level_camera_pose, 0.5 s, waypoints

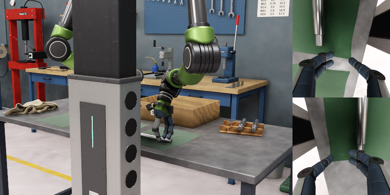R 69 414 1439, 2 100 1, 59 -2 80, 35, tips 0 -27 145, 12 26 146, -12 26 147. L -95 417 1558, 1 100 2, -60 2 -80, 36, tips 0 27 145, 12 -26 147, -12 -26 147. Base. Camera 458, 0 17 99, 100 0 0
R517603610502600501559498580035t500500500i500500500m500500500 L476604639501600502440502420036t500500500i500500500m500500500 B500500500

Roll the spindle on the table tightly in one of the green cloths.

R518605607500600500559500581035 L479605636500600500440500420037
